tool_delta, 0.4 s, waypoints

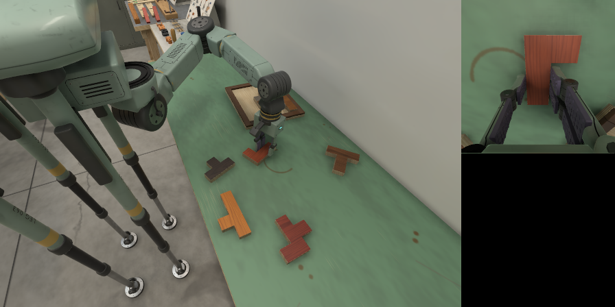R 111 567 524, 0 100 0, -73 0 68, 35. Base. Camera 598, -2 75 66, 100 2 0

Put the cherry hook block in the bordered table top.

R485517459501499483466 B500500500
